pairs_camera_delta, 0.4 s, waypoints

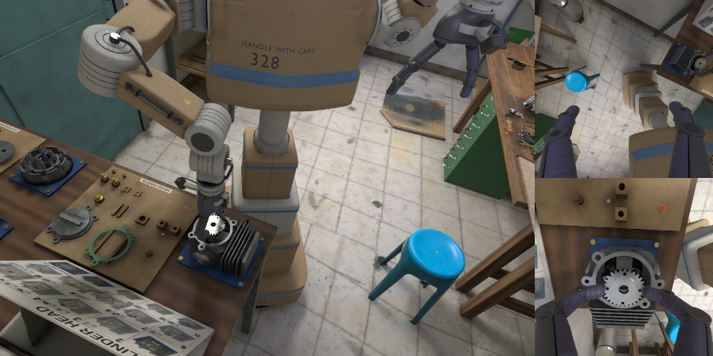R -137 116 807, -10 67 74, 36 -67 65, 49, tips 0 -33 133, 0 32 134. L 307 -167 604, -10 66 74, -99 0 -13, 126, tips 0 75 146, 0 -74 147. Base. Camera 790, 10 -66 -74

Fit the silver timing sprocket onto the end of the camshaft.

R: position x=-2 y=+3 z=+5 rotation rx=+0.5 ry=-1.1 rz=-0.3 grip=-15 thumb thumb_x=+0 thumb_y=+7 thumb_z=-3 index index_x=+0 index_y=-11 index_z=-4 | L: rotation rx=+0.1 ry=+0.0 rz=+0.0
